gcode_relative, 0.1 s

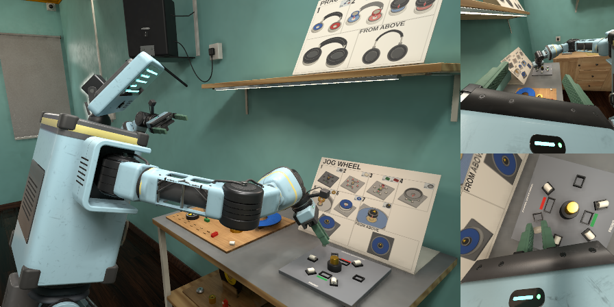R 569 -513 71, 29 -44 -85, -83 -56 1, 17. L 409 103 418, 19 -98 -7, -92 -15 -36, 110. Base. Camera -220 -1069 538, 60 78 -19, 78 -62 -5

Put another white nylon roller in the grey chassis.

T1 G91 G1 X1.0 Y-1.0 Z-1.5 A0.0 B0.0 C0.0 S0.0
